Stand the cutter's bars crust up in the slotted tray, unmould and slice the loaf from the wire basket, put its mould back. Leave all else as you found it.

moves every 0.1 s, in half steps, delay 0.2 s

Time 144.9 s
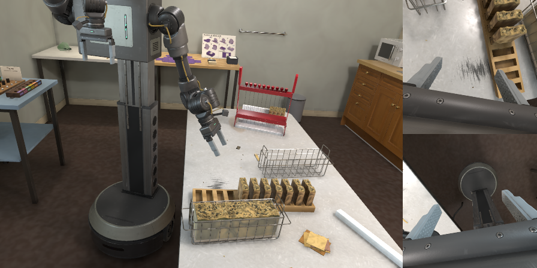C527 R399568532500600500403500523110e342471533 L527648516548585480463499407095e488619594

L487496520502506501500
hold
hold
L502500501
hold
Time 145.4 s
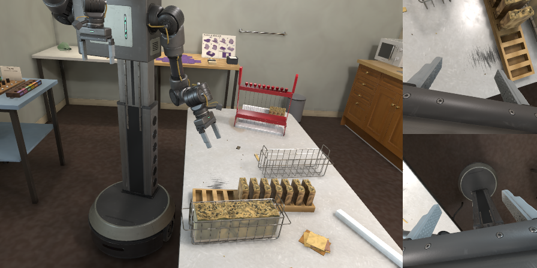C527 R399568532500600500403500523110e342471533 L523647523546586479457500410095e479620601

hold
B498500503
B491500512
B481500526
L504500505 B471499540
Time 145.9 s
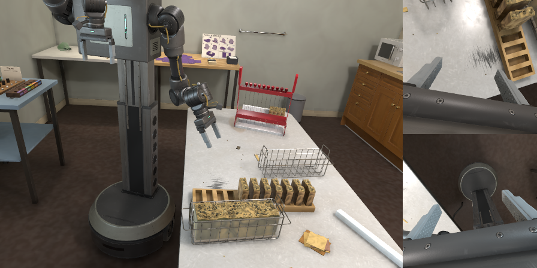C527 R399568532500600500402500522110e343471534 L524647525546586479459501409095e479620603

L506498510 B463498552
L503498511 B455498562
R503498506 B450497567
B446496574
L499498502500498500500 B444496578
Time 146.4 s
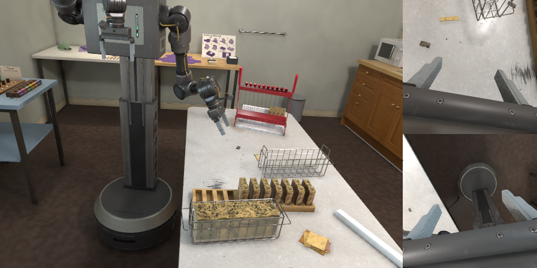C527 R418568553500600500400500503110e362471543 L541647570549586488477500403095e481620637

B444496576
B445496574
B449497570
B455497562
L498500495 B462498552
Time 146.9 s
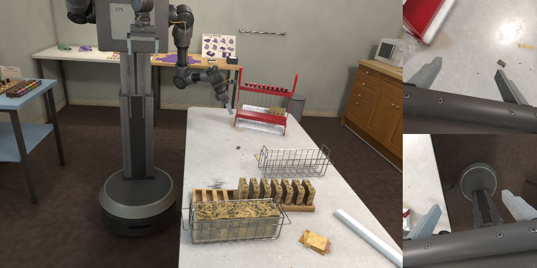C527 R436568588500600500403500475110e385471562 L550647638550586503505500400095e474620685

R498502492 L499500493 B470498541
L499500493 B480499527
B489499514
R499502490 L500500491
hold
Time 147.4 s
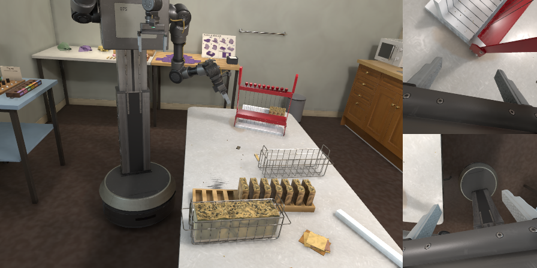C527 R441568606500600499407500463110e394471573 L547647670550586509518500402095e466620707

hold
L500500500500502500500
hold
R500498504
hold
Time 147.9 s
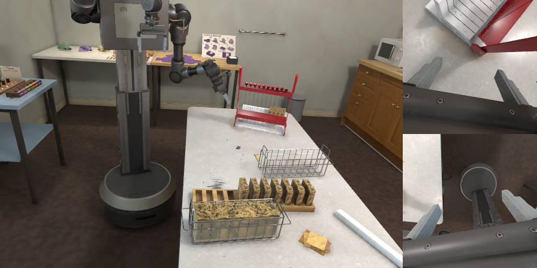C527 R441568605500600500407500463110e393471573 L547647669550586509517500402095e466620707

hold
L518486542500490500500 B500500500
L539476584500482500500
L554478602500484500500
L569484592
